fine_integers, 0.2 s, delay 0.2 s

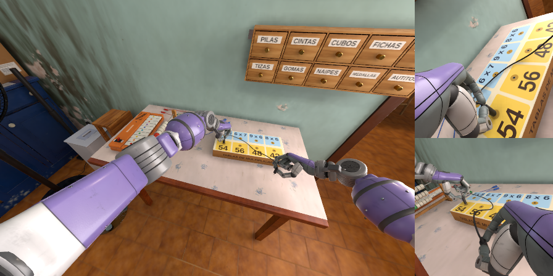R 496 -239 100, -17 74 -65, 98 22 0, 2, tips 17 34 107, 19 57 109, 7 46 62, -10 44 55. L 680 -31 84, 8 -6 -99, -74 66 -11, 0, tips 17 -36 106, 19 -56 108, 6 -44 74, -10 -40 66. Base. Camera 154 8 593, 72 7 -69, 9 -100 0
49610,-23945,9984,-14869,-18593,-6846,178,1714,3429,10658,1853,5654,10854,676,4561,6204,-1006,4397,5544,67999,-3060,8449,-12575,28207,-1443,0,1722,-3571,10641,1857,-5557,10815,615,-4356,7369,-972,-4033,6573,0,0,0

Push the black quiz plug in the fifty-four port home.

49612,-23945,9978,-14869,-18593,-6846,53,1877,4659,9907,2055,4554,10248,678,4559,6213,-1004,4394,5552,67779,-3135,7201,-12583,28213,-1436,4,1816,-3945,10515,1968,-4981,10608,604,-4374,7399,-972,-4033,6473,-1,0,0
